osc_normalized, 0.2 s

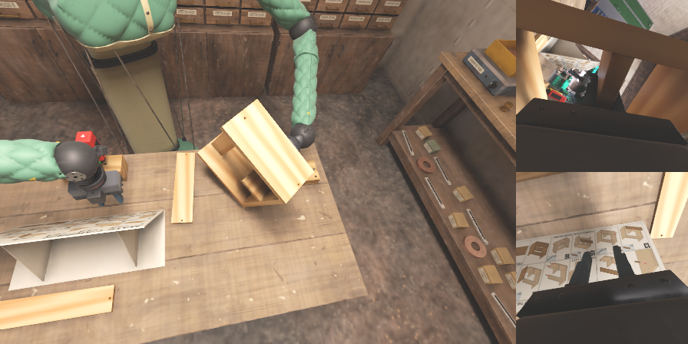R 509 -277 151, 0 0 -100, 36 93 0, 40. L 677 132 211, 16 -99 0, 45 7 89, 16. Base. Camera 950 -182 868, -35 39 -85, 58 80 13

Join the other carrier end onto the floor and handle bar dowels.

[0.000, 0.000, 0.000, 0.000, 0.000, 0.000, 0.28, -0.081, -0.037, -0.054, 0.074, -0.380, 0.078, 1.00, 0.000, 0.000, 0.000]
